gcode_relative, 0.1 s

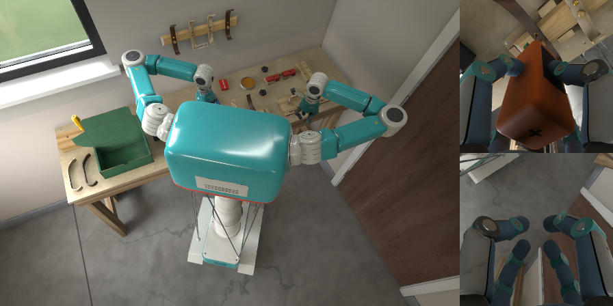R 308 -282 247, 0 0 -100, 29 -96 0, 24, tips 0 -18 123, 19 0 123, 0 19 123, -18 0 124. L 297 168 201, -2 0 -100, 65 -76 -1, 35, tips 0 23 122, 24 0 122, 0 -25 122, -24 0 122. Base. Camera -547 -102 1363, 48 9 -88, 20 -98 1

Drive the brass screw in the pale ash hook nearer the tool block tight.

T1 G91 G1 X0.0 Y0.0 Z0.0 A0.0 B0.0 C0.0 S23.9
T2 G91 G1 X0.1 Y0.4 Z0.0 A0.0 B0.0 C1.5 S19.8
